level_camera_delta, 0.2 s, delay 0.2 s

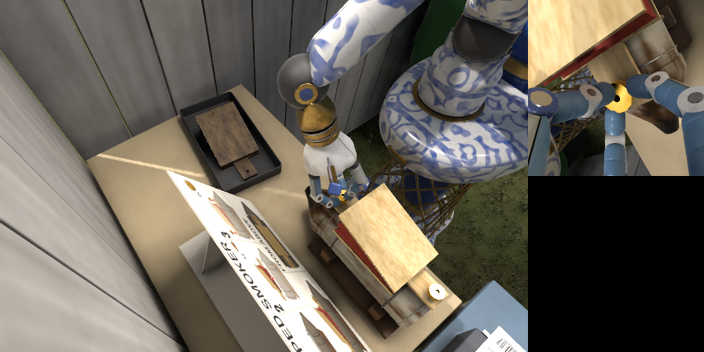R 145 559 328, 36 91 -20, -80 41 43, 15, tips 0 -10 143, 16 9 146, -17 9 146. Base. Camera 719, -1 83 55, 100 1 0

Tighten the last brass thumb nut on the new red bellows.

R501500500500589500485t500513492i475486484m526486483 B500500500
